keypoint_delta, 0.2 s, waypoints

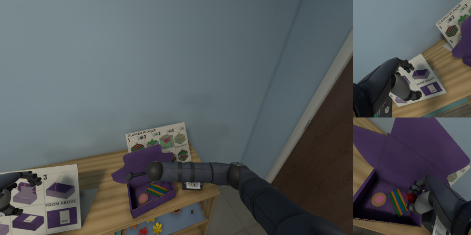R -121 591 395, 0 100 0, -24 0 97, 21, tips 15 27 124, 24 61 125, 6 63 125, -10 41 61, -22 40 55. L -476 399 208, -5 98 17, 28 17 -94, 66, tips 15 -7 125, 24 -87 126, 6 -88 126, -10 -41 66, -22 -39 59. Base. Camera 726, 0 48 88, 100 0 0

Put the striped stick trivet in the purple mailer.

R501514500496500515503500486t499506499i500498500m500496499r500500499l501500499 L500500500499499504501501496t500500500i500500500m500500500r500500499l500500500 B500500500
